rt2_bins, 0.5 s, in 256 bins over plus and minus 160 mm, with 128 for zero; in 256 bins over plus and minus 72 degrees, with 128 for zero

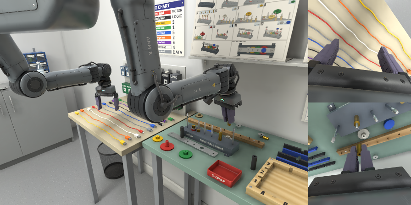R 375 -508 898, 18 -17 -97, 69 73 0, 12. L 481 108 876, 0 0 -100, 0 100 0, 94. Base. Camera -409 -407 1261, 90 25 -35, 25 -97 -5

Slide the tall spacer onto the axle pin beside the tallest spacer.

0 121 177 139 128 128 145 255 128 128 128 128 128 128 0 128 128 128
